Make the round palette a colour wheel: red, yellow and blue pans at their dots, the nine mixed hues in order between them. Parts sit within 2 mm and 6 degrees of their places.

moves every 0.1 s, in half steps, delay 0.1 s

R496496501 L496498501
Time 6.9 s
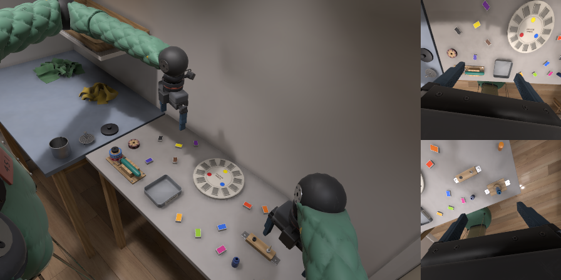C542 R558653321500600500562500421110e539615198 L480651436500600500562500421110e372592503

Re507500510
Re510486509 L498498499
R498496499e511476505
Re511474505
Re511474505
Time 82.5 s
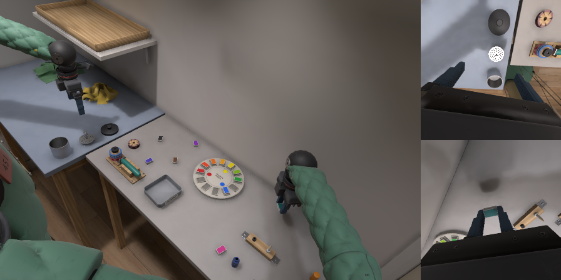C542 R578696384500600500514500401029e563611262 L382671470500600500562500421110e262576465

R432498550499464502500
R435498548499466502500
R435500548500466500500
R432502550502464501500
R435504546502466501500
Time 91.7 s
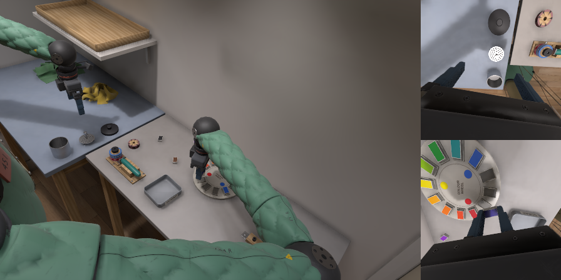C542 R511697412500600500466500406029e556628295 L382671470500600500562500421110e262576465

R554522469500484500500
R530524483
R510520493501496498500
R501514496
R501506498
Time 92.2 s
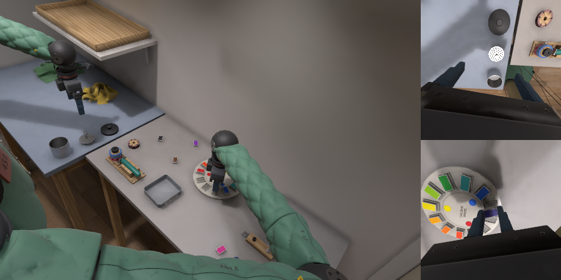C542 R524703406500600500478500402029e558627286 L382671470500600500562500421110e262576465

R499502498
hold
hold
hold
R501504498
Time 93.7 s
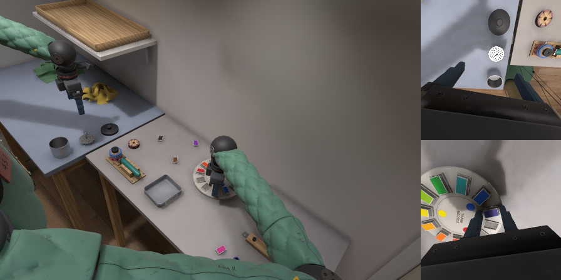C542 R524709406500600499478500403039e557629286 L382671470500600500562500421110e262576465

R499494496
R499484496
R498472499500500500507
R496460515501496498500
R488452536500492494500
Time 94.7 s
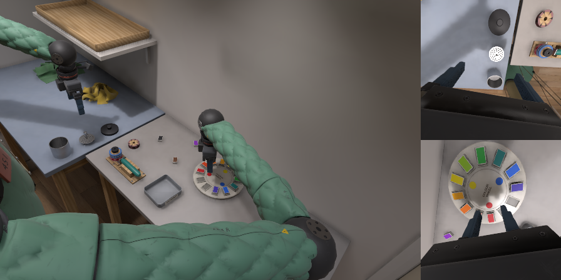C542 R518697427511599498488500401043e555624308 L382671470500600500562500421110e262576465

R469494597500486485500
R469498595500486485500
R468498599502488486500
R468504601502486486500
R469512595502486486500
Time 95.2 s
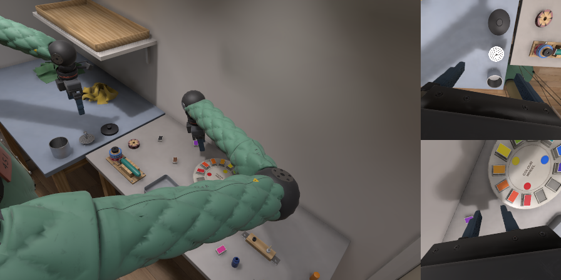C542 R509696455524597500500499400043e544621337 L382671470500600500562500421110e262576465

R474522580502488486500
R481532561503490488500
R488532534502494492500
R497526510
R501518498502498499500
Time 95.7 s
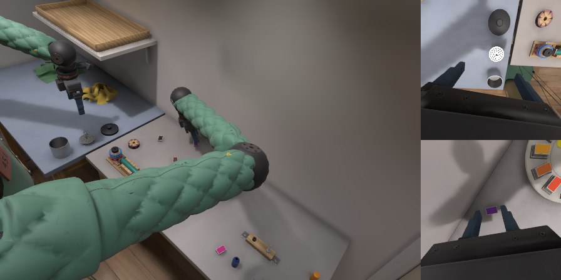C542 R504704473534594502509499400043e530621356 L382671470500600500562500421110e262576465

R501508496
R499502498
hold
R499498498
hold
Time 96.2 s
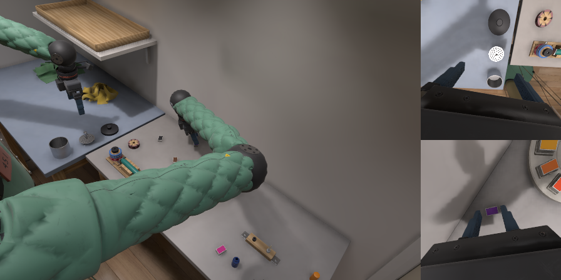C542 R504706473534594503510500400043e530622357 L382671470500600500562500421110e262576465

hold
hold
R501496496
hold
R499496496
hold
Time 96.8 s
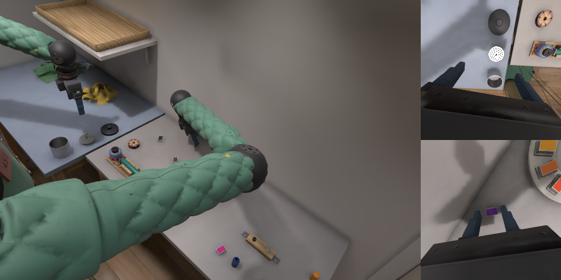C542 R504706473534594503510500400043e530622356 L382671470500600500562500421110e262576465

hold
hold
R501506498
R501516498e483522510
R501520498
R499516498
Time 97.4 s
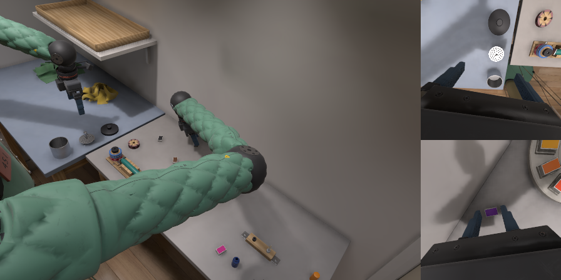C542 R504709473534594503510500400043e529624356 L382671470500600500562500421110e262576465

R499508498
R499504498
hold
hold
R501496496500500500460
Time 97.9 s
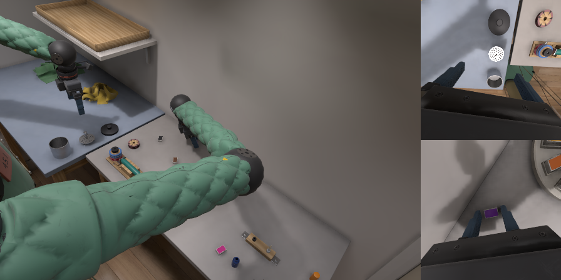C542 R504712473534594503510500400043e528626356 L382671470500600500562500421110e262576465

R501496496500500500460
R501496498500500500460
hold
R499496498500500500490
R499496498500500500490
R499496498502500501490
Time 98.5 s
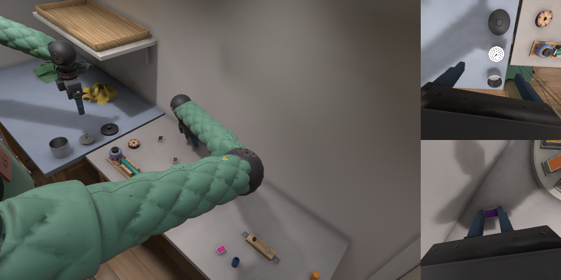C542 R504712473534594503510500400029e528626356 L382671470500600500562500421110e262576465

R501486496
R502474494500502500500
R502456484500510500500
R504442470500520500500
R510442443500528500500
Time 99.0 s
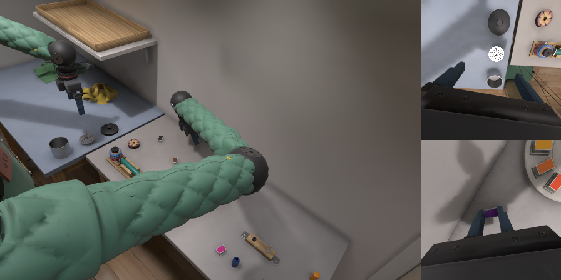C542 R505705471534594502505500400029e530624355 L382671470500600500562500421110e262576465

R514452419498532499500
R518468405498534499500
R520478400500534500500e533516441
R521490396499536502500
R518496399498534501500
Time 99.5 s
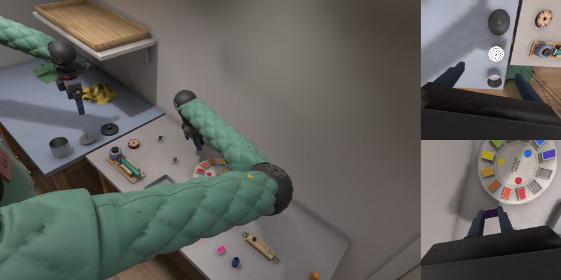C542 R510695445532594491471501404029e544623336 L382671470500600500562500421110e262576465

R517498401498534499500
R518502397498536499500
R519508395500536500500
R517510401500532500500
R515516417498528499500
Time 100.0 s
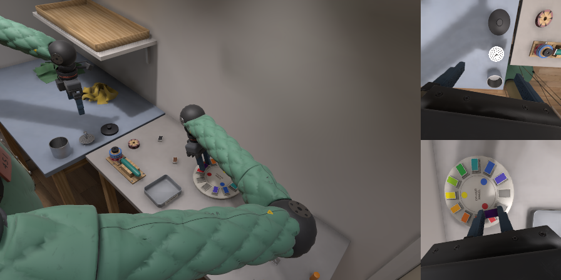C542 R514697421529594482445501417029e550626320 L382671470500600500562500421110e262576465

R509522436498524501500
R506526462500516500500
R502522484500508500500
R499516496
R499506498
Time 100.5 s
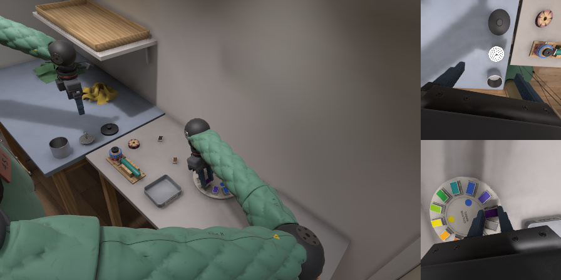C542 R516703410525594477432500426029e552631308 L382671470500600500562500421110e262576465

hold
R501498496
R501498498
hold
hold
hold
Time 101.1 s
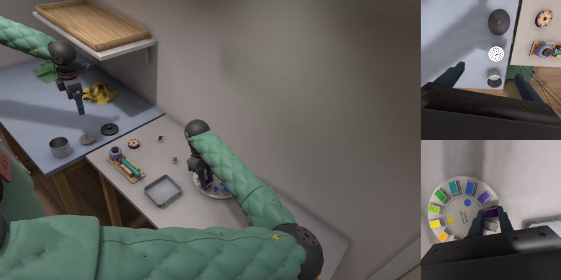C542 R516704410525594477432500426029e552631308 L382671470500600500562500421110e262576465

hold
R498498499
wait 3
R501504496
R502510494
R501512496
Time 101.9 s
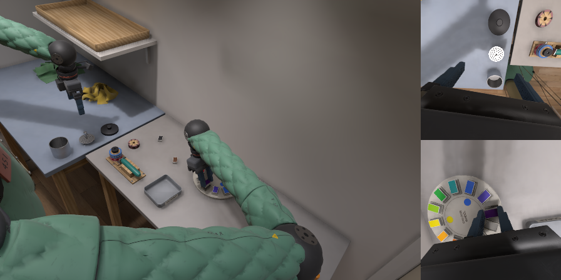C542 R516704410525594477432500426029e552632308 L382671470500600500562500421110e262576465

R501510498
R499508498
R499504498
R499502498
R499500496500500500510
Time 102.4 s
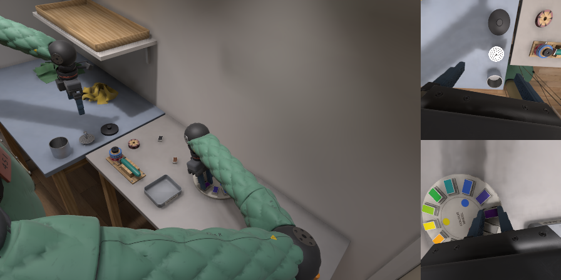C542 R516707410525594477432500426029e551633308 L382671470500600500562500421110e262576465

R499500496500500500507
hold
R501498498
R501494498
R499484498
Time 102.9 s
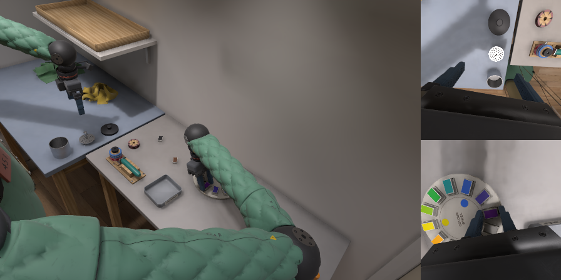C542 R516708410525594477432500426036e551633308 L382671470500600500562500421110e262576465

R500470494502500501507e502496501
R505458476503502503500e508494477
R508454455507506506500
R514460427510510509500
R519470402511512511500
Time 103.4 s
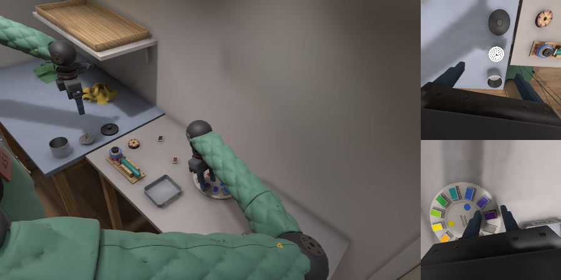C542 R517699403522595480430500428043e555630295 L382671470500600500561500421110e262576465

R522484392511512511500
R522492392511510511500
R522498390511510511500
R519502393511512511500
R519508393511512511500
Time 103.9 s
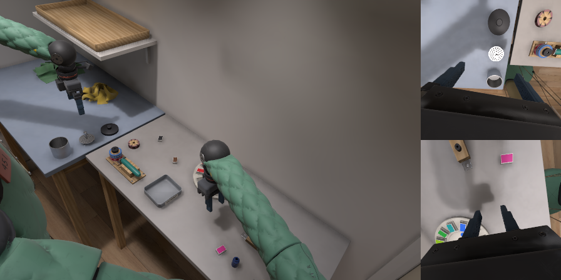C542 R523696377511599488424501435043e558628265 L382671470500600500562500421110e262576465

R520512398512510510500
R519524410512510508500
R515536425510508507500
R510538455507506506500
R505532483503504503500
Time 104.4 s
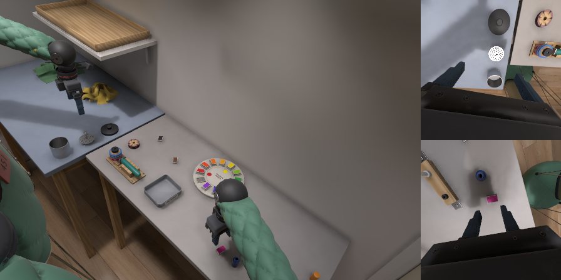C542 R528702352502600499418501443043e553624231 L382671470500600500562500421110e262576465

R501522496
R498510499
R499502498
hold
hold
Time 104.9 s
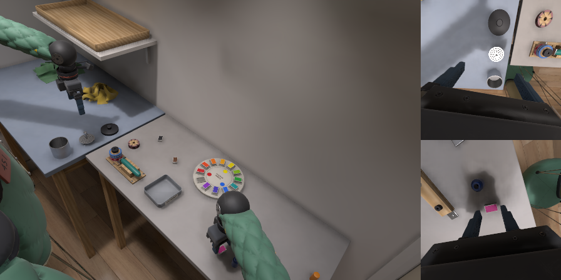C542 R528707350500600500417500444043e551626229 L382671470500600500562500421110e262576465

hold
R498508499
R498518499
R499520498
R499516496
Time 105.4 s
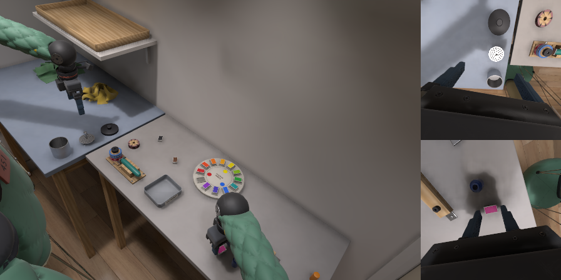C542 R528709350500600500417500444043e551626229 L382671470500600500562500421110e262576465

R499510496
R501504498
R501500498
hold
R499498498500500500460
R499498498500500500460
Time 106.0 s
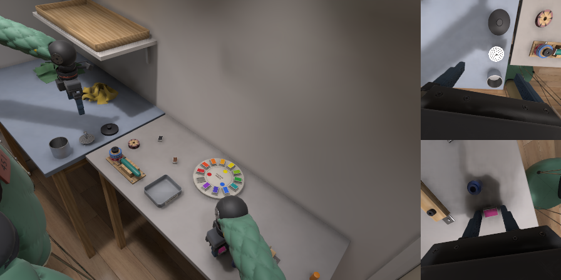C542 R528712349500600500417500444043e551628229 L382671470500600500562500421110e262576465

R501498498502500501460
hold
R499498498500500500490
R499498498500500500490
R501496498500500500490
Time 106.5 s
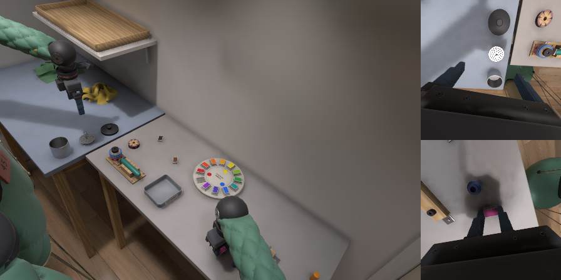C542 R528712350500600500417500444029e551628229 L382671470500600500562500421110e262576465

R501486498
R498472499
R494452513500504500500e512488518
R491440533500508500500e519488536
R483444560500510500500
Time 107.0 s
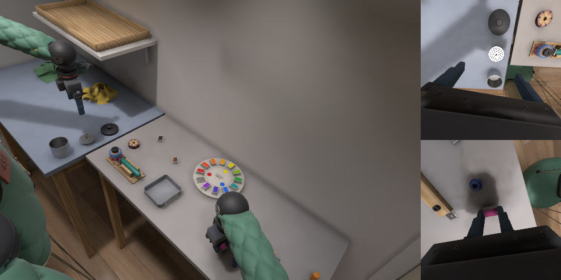C542 R527705352500600500416500446029e553625232 L382671470500600500562500421110e262576465

R476454585499510502500
R475468599500510500500
R472482602500510500500
R472490602500512500500
R475494599502512499500
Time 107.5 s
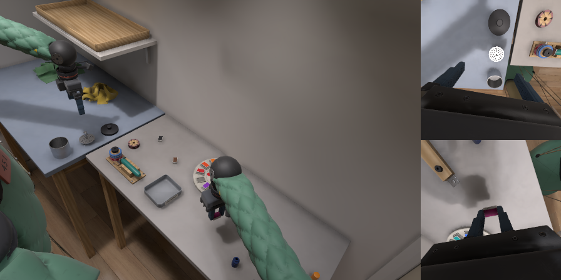C542 R521697377499600499411499455029e556632259 L382671470500600500562500421110e262576465

R472496600502510499500
R472498600502510501500
R472504602500512500500
R473510598501512498500
R476516587502510499500
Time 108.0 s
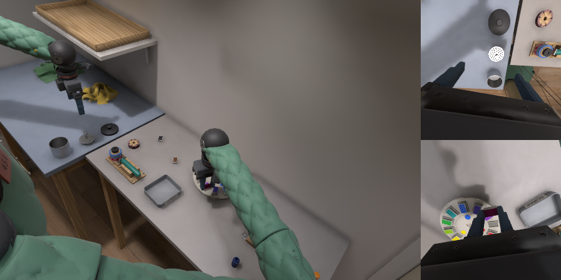C542 R514697405500600499406499465029e553639289 L382671470500600500562500421110e262576465

R481520567502508501500
R490524537
R494522513502502499500
R498516499
R499508498
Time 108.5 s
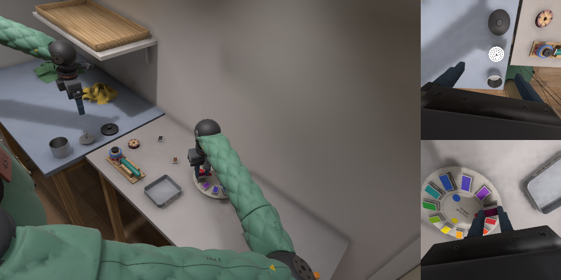C542 R510704419500600500405500470029e549643298 L382671470500600500561500421110e262576465

R501502498
hold
hold
hold
hold
